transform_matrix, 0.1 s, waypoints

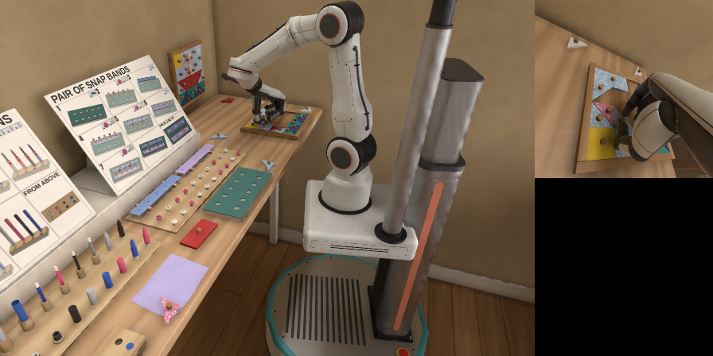R 362 -379 24, -3 -4 -100, -61 -79 5, 3, tips 24 49 154, 25 85 157, 9 62 98, -14 58 87, -30 57 79. Base. Camera 192 991 640, 10 -84 -54, -99 -12 0
matrix: 0.794 -0.607 -0.028 0.362 -0.608 -0.793 -0.039 -0.379 0.002 0.048 -0.999 0.024; gripper: 0.003; thumb: 0.024 0.049 0.154; index: 0.025 0.085 0.157; middle: 0.009 0.062 0.098; ring: -0.014 0.058 0.087; little: -0.030 0.057 0.079
base: 0.000 0.000 0.000

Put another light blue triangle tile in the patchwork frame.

matrix: 0.794 -0.607 -0.026 0.356 -0.608 -0.793 -0.038 -0.337 0.003 0.046 -0.999 0.051; gripper: 0.004; middle: 0.009 0.061 0.103; ring: -0.014 0.058 0.092; little: -0.031 0.056 0.083
